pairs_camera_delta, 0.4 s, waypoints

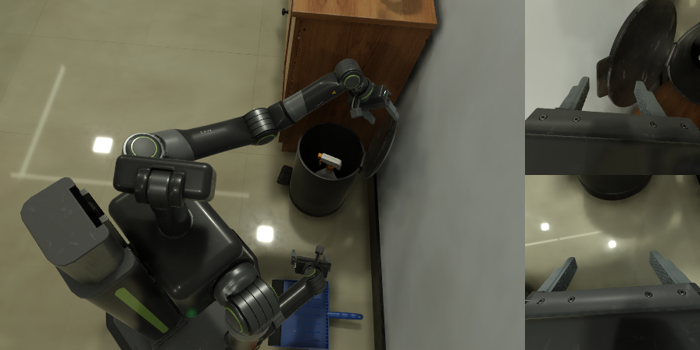R 174 300 1559, 3 -22 98, 99 17 0, 110. L 366 -174 1271, 63 48 61, -72 5 70, 68. Camera 1649, 4 -46 -89

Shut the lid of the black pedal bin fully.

R: position x=+0 y=+0 z=+0 rotation rx=+0.0 ry=+0.1 rz=+0.0 | L: position x=+18 y=+15 z=+19 rotation rx=-0.1 ry=-0.1 rz=-0.1
